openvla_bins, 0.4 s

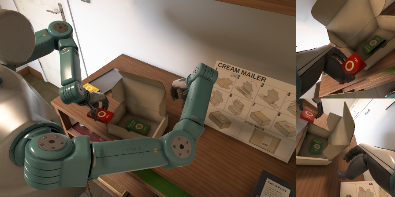R 128 13 948, 3 74 68, -47 -59 66, 45, tips 15 17 124, 21 77 126, 4 77 125. L -209 63 1002, -1 73 69, -43 62 -66, 54, tips 15 -13 124, 21 -81 125, 4 -82 125. Base. Camera 847, -3 -74 -68

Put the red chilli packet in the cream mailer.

128 128 128 128 128 128 118 128 128 128 128 128 128 128 128 128 172 139 114 127 133 125 103 127 127 129 128 128 128 128 128 128 128 128 128
